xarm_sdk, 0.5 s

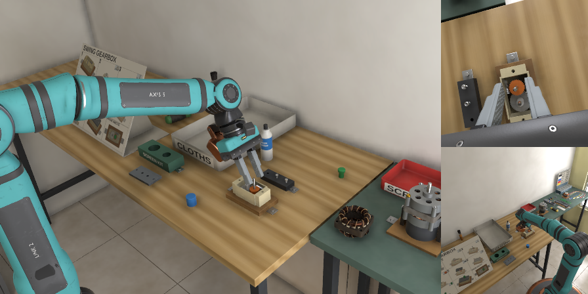R 549 -184 85, -1 -44 -90, -100 2 0, 31. Camera -139 -850 762, 57 64 -52, 71 -70 -9
arm.set_servo_cartesian([549.4, -184.2, 84.5, -179.9, -26.0, -91.2])
arm.set_gripper_position(237)

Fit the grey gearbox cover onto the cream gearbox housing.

arm.set_servo_cartesian([527.3, -126.4, 110.7, -179.8, -21.6, -105.7])
arm.set_gripper_position(541)
